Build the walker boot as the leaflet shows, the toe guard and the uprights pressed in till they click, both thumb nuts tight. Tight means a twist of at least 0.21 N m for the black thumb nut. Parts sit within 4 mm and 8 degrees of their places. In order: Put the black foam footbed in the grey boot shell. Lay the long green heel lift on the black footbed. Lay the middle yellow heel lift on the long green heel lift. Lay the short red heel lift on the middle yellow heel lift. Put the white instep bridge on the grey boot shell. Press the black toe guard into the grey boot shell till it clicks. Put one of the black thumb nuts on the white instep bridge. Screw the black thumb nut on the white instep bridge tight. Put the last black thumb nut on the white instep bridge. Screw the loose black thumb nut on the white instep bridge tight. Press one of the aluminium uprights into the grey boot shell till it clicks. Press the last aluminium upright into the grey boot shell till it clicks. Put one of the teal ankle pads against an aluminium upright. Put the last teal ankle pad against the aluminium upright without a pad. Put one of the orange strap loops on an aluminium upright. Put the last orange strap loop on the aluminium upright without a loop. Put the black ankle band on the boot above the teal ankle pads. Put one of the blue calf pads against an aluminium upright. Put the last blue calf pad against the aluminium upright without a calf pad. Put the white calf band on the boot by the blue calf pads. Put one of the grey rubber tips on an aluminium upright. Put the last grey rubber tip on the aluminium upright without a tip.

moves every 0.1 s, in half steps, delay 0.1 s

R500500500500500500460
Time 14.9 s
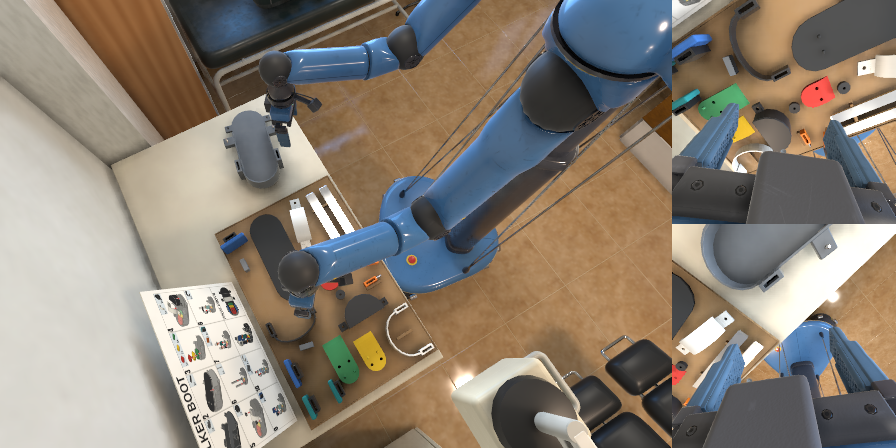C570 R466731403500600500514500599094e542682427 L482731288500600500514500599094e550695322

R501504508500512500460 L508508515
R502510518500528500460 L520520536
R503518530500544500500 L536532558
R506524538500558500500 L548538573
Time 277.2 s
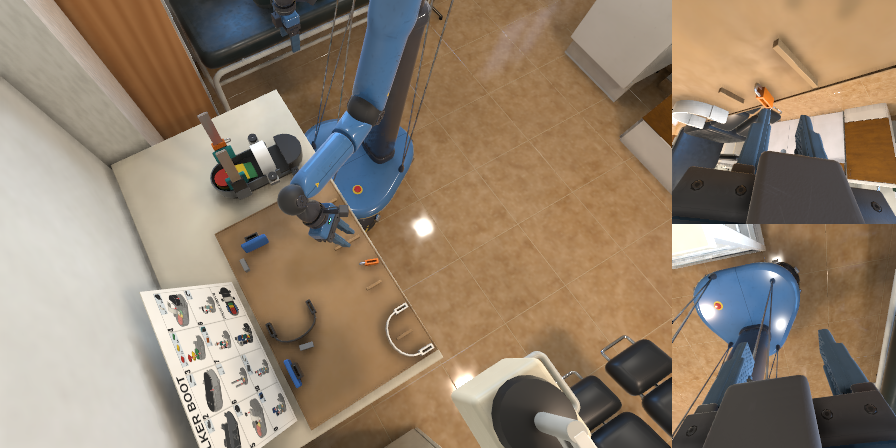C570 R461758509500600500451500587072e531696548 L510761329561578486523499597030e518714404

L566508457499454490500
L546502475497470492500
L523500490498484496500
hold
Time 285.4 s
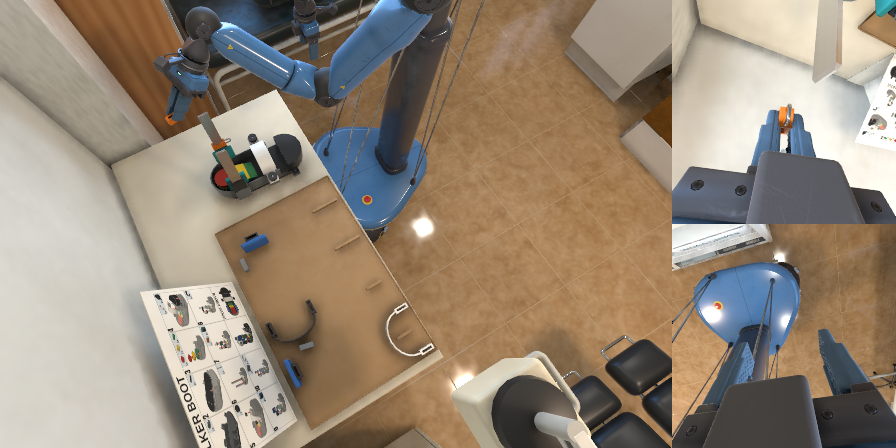C570 R479758499500600500458500591072e550696534 L399703394449572453568500427013e495704416

B485548472
B484550471
B485551471
B485551471
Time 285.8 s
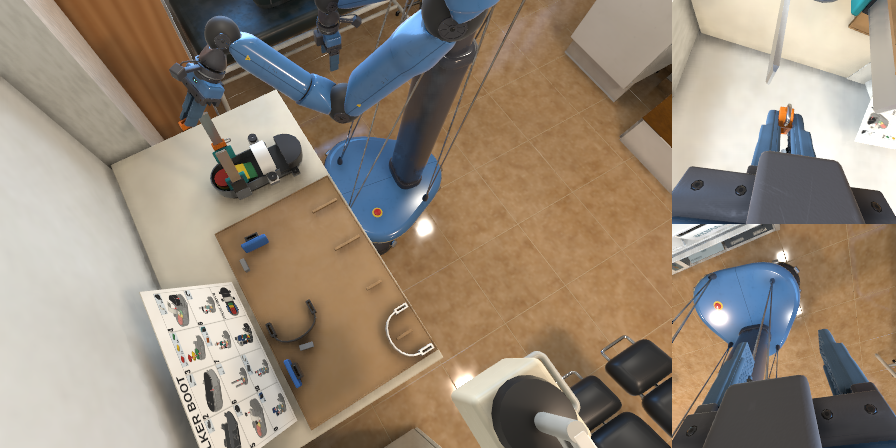C570 R495758489500600500465500594072e570696516 L407702390446572457562500422013e505704404

B485550471
B485547472
B486545474
B487542476
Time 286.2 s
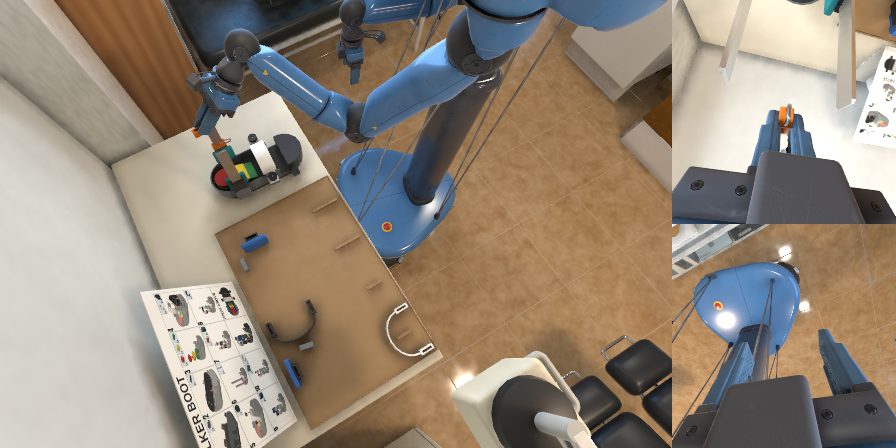C570 R514758473500600500475500597072e589696496 L417702384442572462554500416013e515704390

B488537478
B490532481
B491527485
B493521488
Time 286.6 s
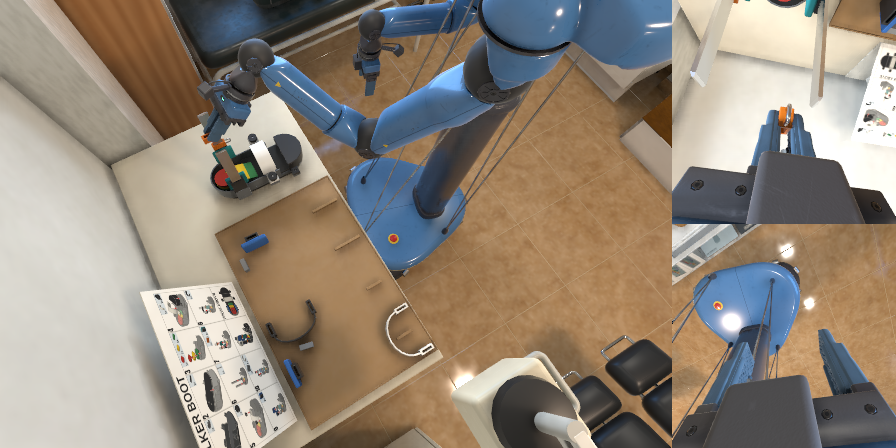C570 R525758463500600500481500598072e603696479 L423702379439572466549500413013e521704378

B495514492
B498508495
hold
hold
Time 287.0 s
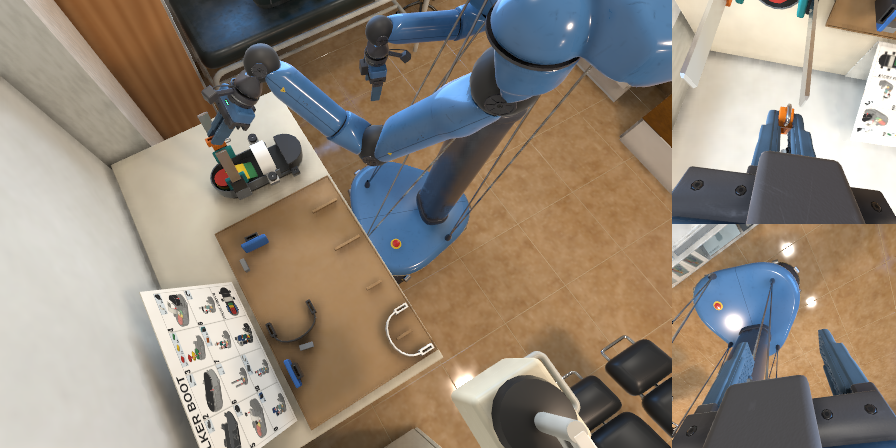C570 R529758459500600500483500599072e608696472 L425702378439572468547500412013e524704373

hold
hold
hold
hold
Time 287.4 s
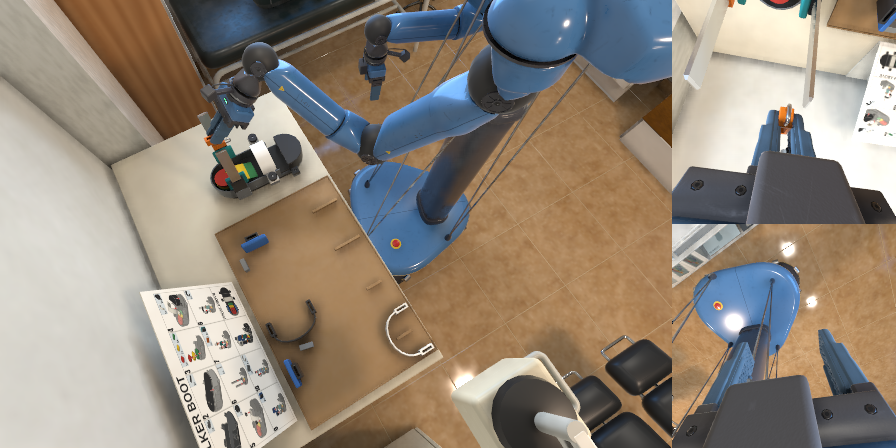C570 R529758459500600500483500599072e608696472 L424703378439572467547500412013e523704373

hold
hold
hold
L505504491
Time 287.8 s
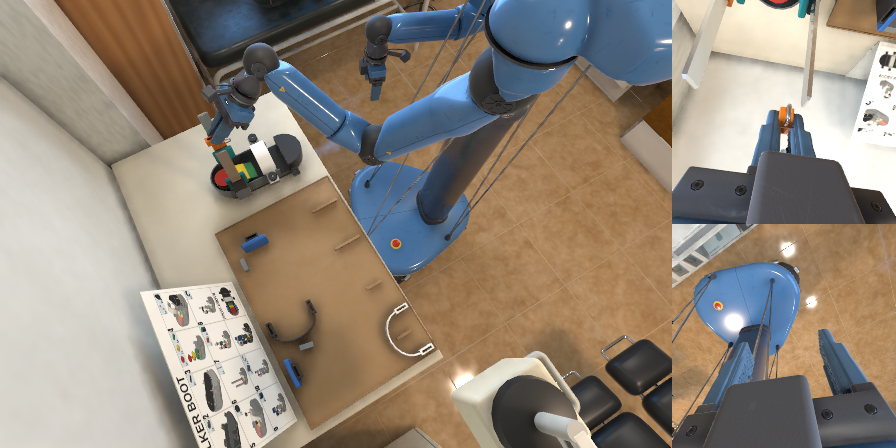C570 R529758459500600500483500599072e608696472 L425702378439572467547500412013e523704373

L512508481
L514510476
L512508481
L507504489
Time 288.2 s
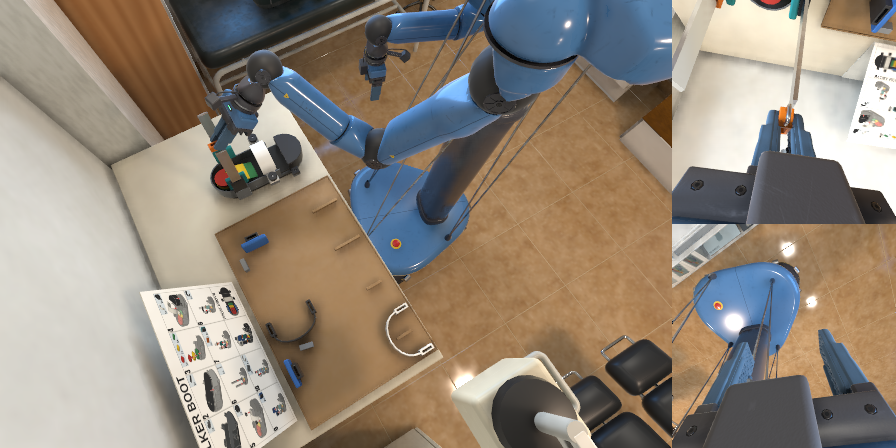C570 R529758459500600500483500599072e608696472 L427704374439572468547500412013e526705371

hold
hold
hold
L500500500
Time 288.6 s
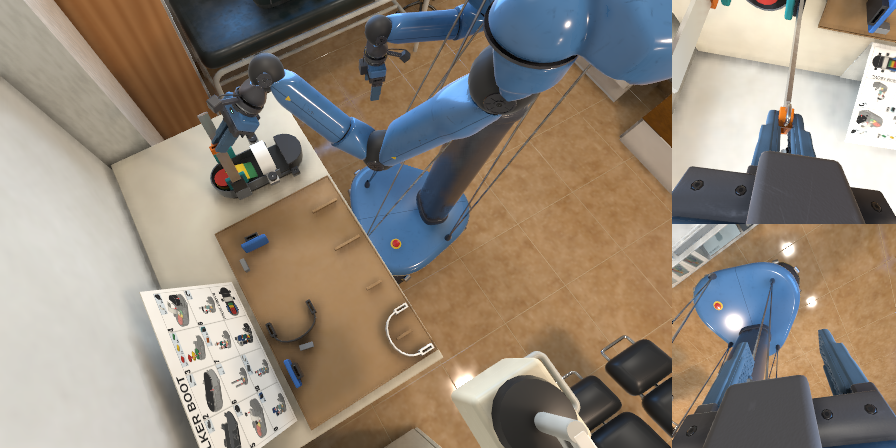C570 R529758459500600500483500599072e608696472 L427705374439572467547500412013e527706371

L500502500
L500504500
L500508500
L500508500
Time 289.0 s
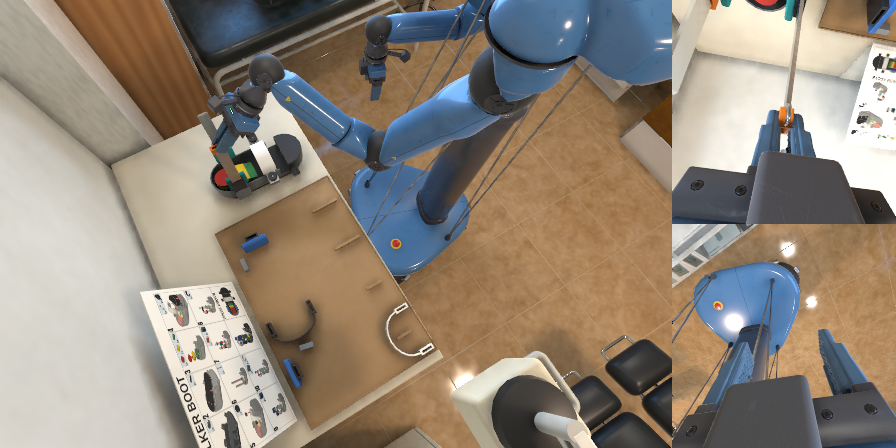C570 R529758459500600500483500599072e608696472 L427705373439572467547500412013e527706371

L500508500
L500508500
L500508500
L500510500
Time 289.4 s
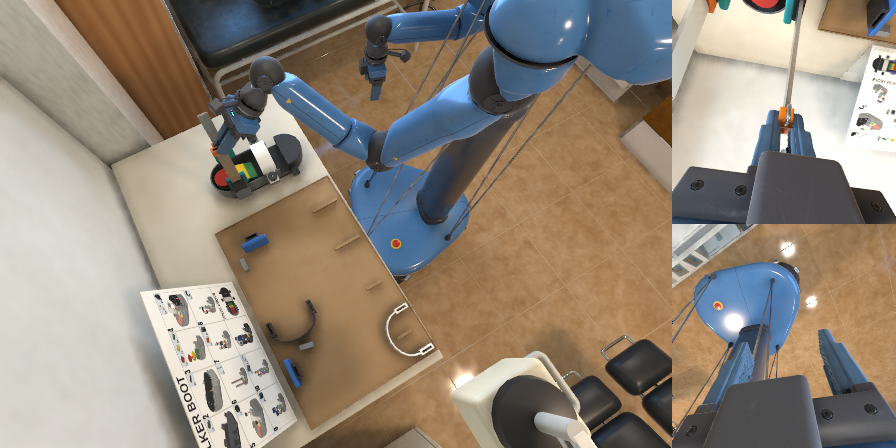C570 R529758459500600500483500599072e608696472 L427707373439572467547500412013e528707370

hold
L500502500
hold
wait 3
L500498502
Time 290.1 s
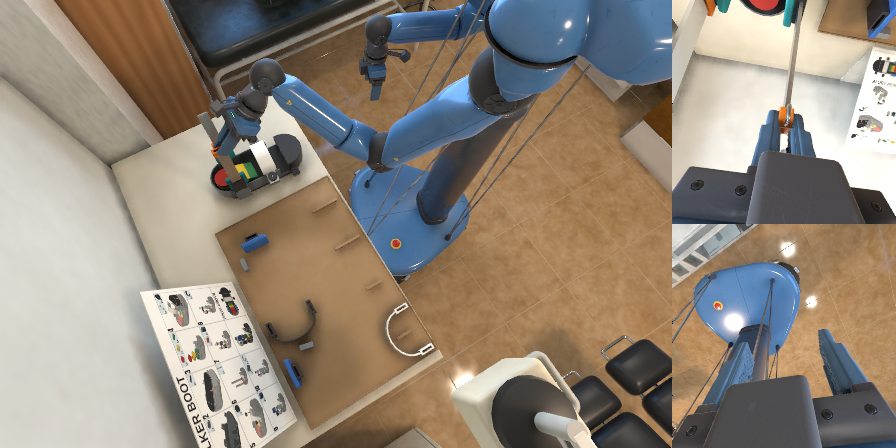C570 R529758459500600500483500599072e608696472 L427708373439572467547500412013e528707370

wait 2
L500514502
L500532502
L500546502
L500552502
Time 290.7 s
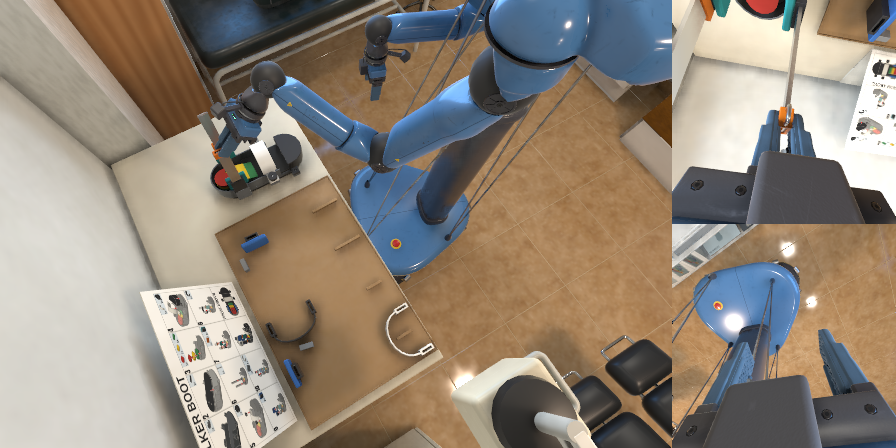C570 R529758459500600500483500599072e608696472 L427712373439572467547500412013e530708370

L500556500
L500558502
L500556502
L500556502
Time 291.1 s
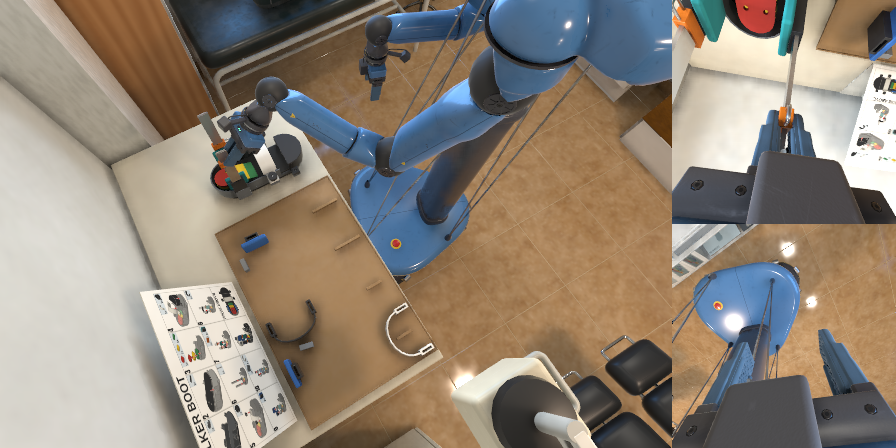C570 R529758459500600500483500599072e608696472 L427724373439572467547500412013e534710368

L500556500
L500556500
L500552502
L500546502
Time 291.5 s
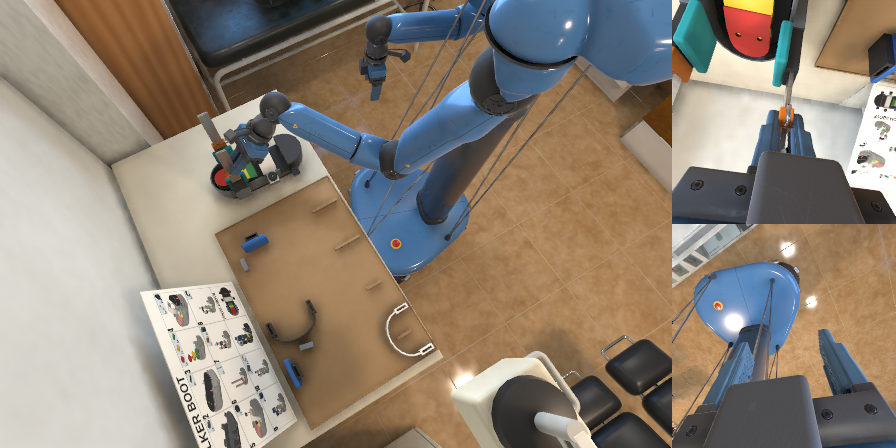C570 R529758459500600500483500599072e608696472 L427736373439572467547500412013e537711367

L500534502
L500524502
L500514502
L500508502
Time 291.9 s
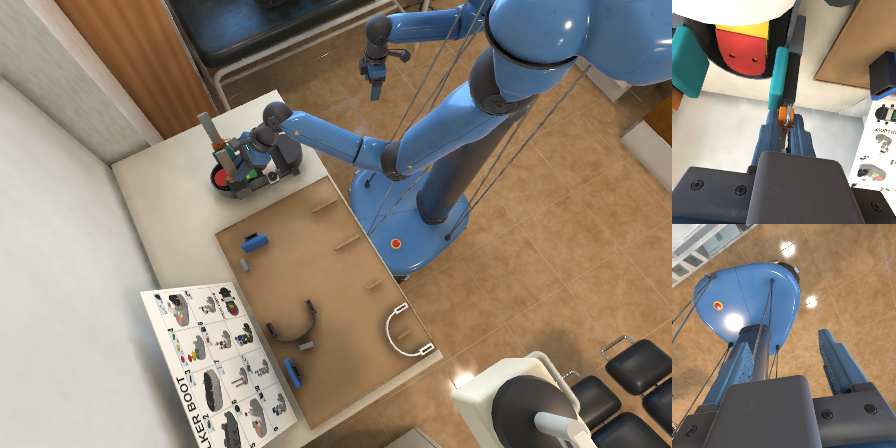C570 R529758459500600500483500599072e608696472 L427744373439572467547500412013e538712367

hold
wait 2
L500500502500500500514
L500500502500500500513
hold
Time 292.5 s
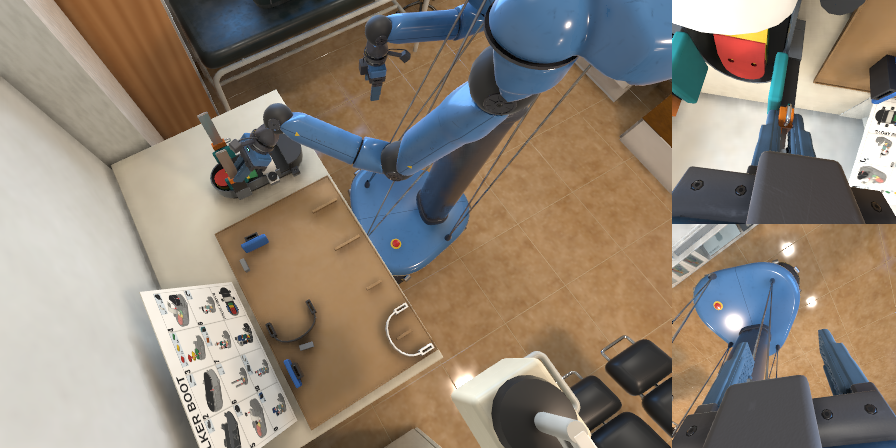C570 R529758459500600500483500599072e608696472 L427745373439572467547500412013e539712367

hold
L500498500
hold
L513494505
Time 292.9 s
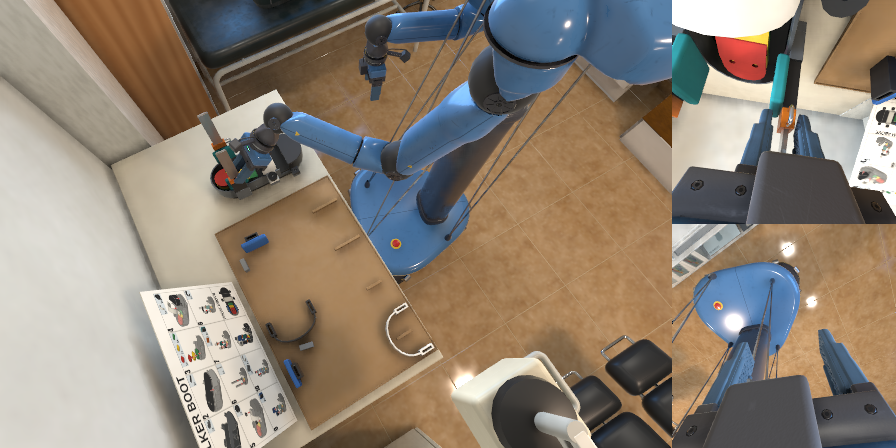C570 R529758459500600500483500599072e608696472 L427746374439572467547500412026e539712367

L532488515
L551482523
L563478527500498500500
L561478510500490500504
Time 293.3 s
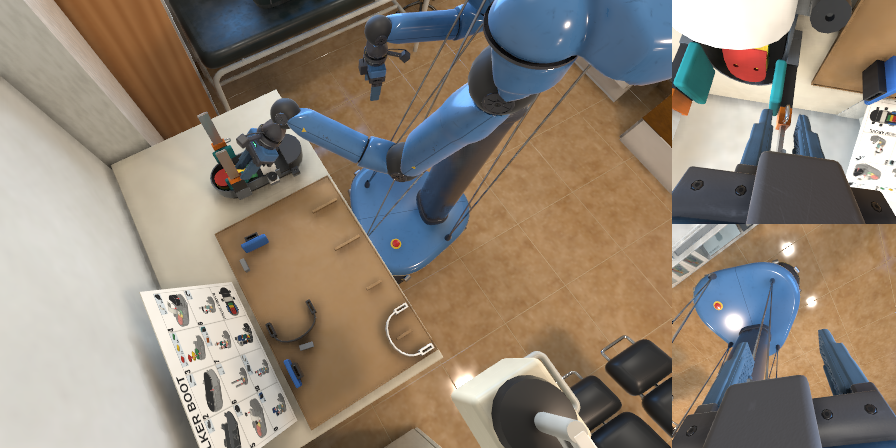C570 R529758459500600500483500599072e608696472 L434743377439572467547500412026e543713366

L550482479500480498500
L532488442500470496500
L514492406502458496500
L508494383502450498500
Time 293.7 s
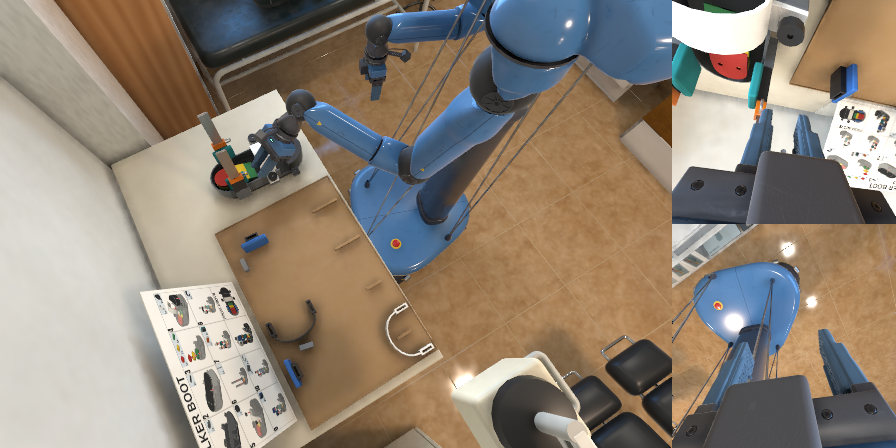C570 R529758459500600500483500599072e608696472 L445739373444573459558499419030e549715365

L511494374500448498500
L518494371500446498500
L527496372500444498500
L535502376498444498500
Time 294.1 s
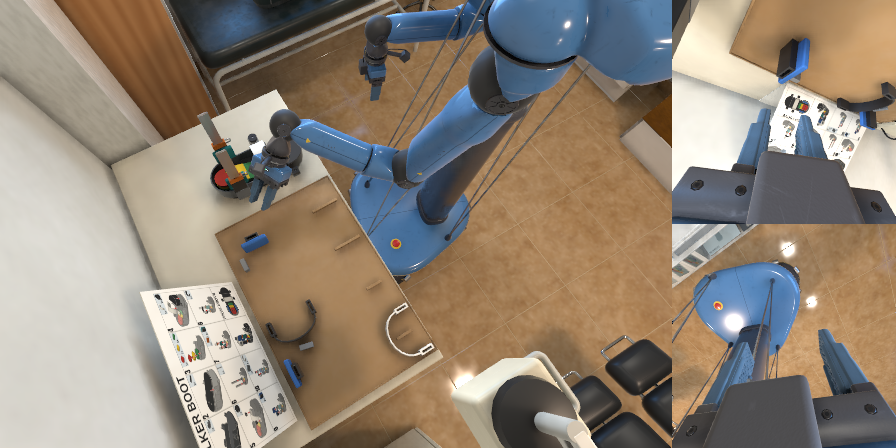C570 R529758459500600500483500599072e608696472 L448738346465574442585499447030e544714362

L541510379496444498500
L546520382496444500500
L552528388496444500500
L561534393494446499500
